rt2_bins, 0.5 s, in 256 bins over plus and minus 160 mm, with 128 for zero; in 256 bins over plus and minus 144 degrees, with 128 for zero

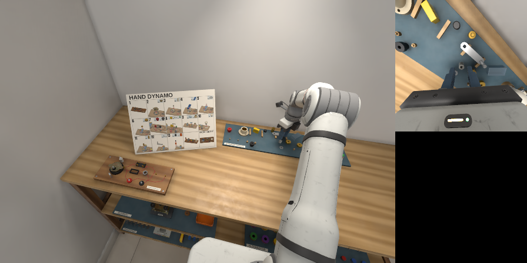R 726 -115 61, -1 0 -100, 72 -69 0, 29. Base. Camera 3 169 730, 69 16 -71, 23 -97 0

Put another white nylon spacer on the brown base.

0 129 128 126 128 128 128 187 128 128 128
